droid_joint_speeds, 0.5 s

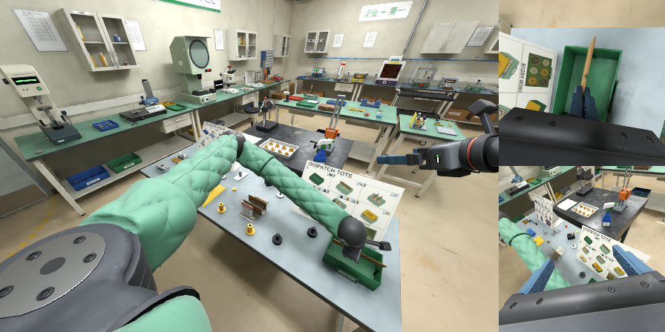R joints 50 29 -25 133 -121 90 17, 673 -63 526, 56 63 -54, 76 -65 4, 110. L joints 82 26 -110 117 -137 57 12, 653 -99 109, 39 -33 -86, -91 2 -42, 2. Torso joints 782. Base. Camera 137 49 758, 67 47 -57, 57 -82 -1

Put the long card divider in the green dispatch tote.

[0.00, 0.00, 0.00, 0.00, 0.00, 0.00, 0.00, 0.00, -0.03, 0.00, -0.01, -0.02, -0.03, -0.01, 0.00, 1.00, 0.000, 0.000, 0.000, 0.000]
